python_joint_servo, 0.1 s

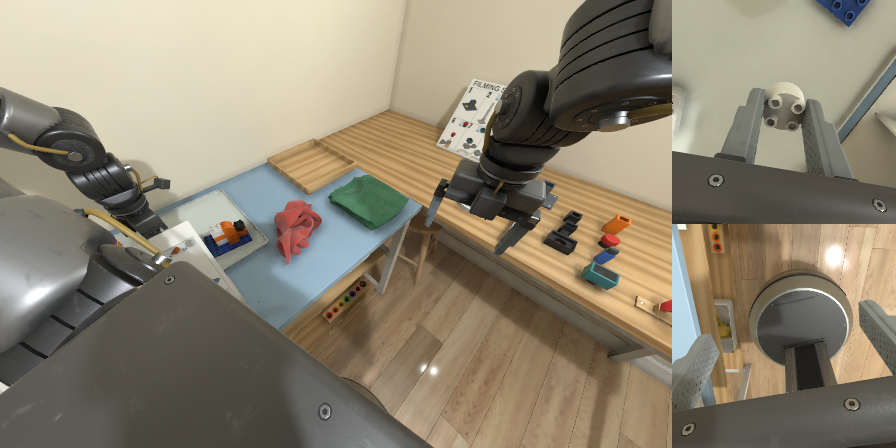R joints 144 -5 -132 104 -32 43 -159, 456 -12 263, 0 0 -100, 0 -100 0, 110. L joints 15 129 -63 127 -36 9 -78, 174 608 106, -1 0 -100, -4 -100 0, 30. Torso joints 636. Base. Camera 117 43 570, 57 36 -74, 54 -84 0
right.servo_j([2.516, -0.094, -2.298, 1.812, -0.555, 0.743, -2.769])
right.gripper.move(0.110)
left.servo_j([0.259, 2.250, -1.093, 2.219, -0.627, 0.151, -1.357])
left.gripper.move(0.030)
torso.move(0.636)
base.move(0.000, 0.000, 0.000)

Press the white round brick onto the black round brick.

right.servo_j([2.515, -0.093, -2.298, 1.811, -0.555, 0.744, -2.770])
left.servo_j([0.130, 2.184, -0.816, 2.202, -0.716, 0.164, -1.336])
left.gripper.move(0.000)
